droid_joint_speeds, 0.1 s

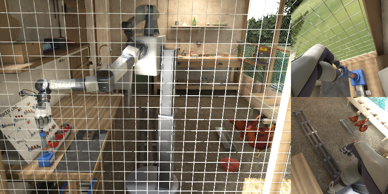R joints -17 142 51 139 -48 98 28, 298 -257 1348, 38 -8 -92, -61 -77 -19, 96, tips 15 -12 123, 21 106 124, 4 106 125, -13 107 122, -28 104 102. L joints 16 66 -8 61 29 -92 102, 373 774 1051, 4 3 -100, 56 -83 -1, 0, tips 13 -42 124, 18 -49 125, 6 -45 63, -10 -43 56, -22 -42 51. Torso joints 894. Base. Camera -456 1619 1571, 29 -91 -31, -95 -31 1

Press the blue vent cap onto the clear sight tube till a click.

[0.00, 0.02, 0.01, 0.01, 0.02, -0.02, 0.02, 0.00, 0.000, 0.000, 0.000, 0.000, 0.000, 0.000, 0.000, 0.000, 0.000, 0.000, 0.000, 0.000, 0.000, 0.000, 0.000, 0.00, 0.00, 0.00, -0.04, 0.00, 0.04, -0.02, 1.00, 0.000, 0.000, 0.000, 0.000, 0.000, 0.000, 0.000, 0.000, 0.000, 0.000, 0.000, 0.000, 0.000, 0.000, 0.000, 0.004, 0.000, 0.000, 0.00]
